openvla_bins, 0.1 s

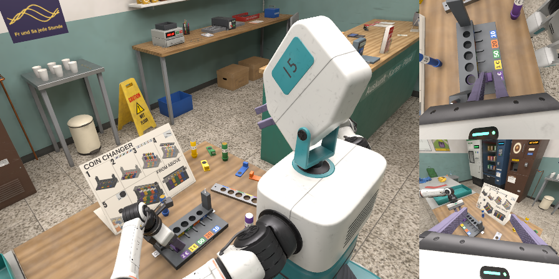R 177 -78 1009, -90 36 25, 7 -43 90, 128. L -108 359 1002, 39 57 72, 70 34 -64, 23. Base. Camera 878, -6 -85 -53

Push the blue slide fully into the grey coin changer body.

128 128 128 128 128 128 255 128 118 124 130 127 127 45 128 128 128
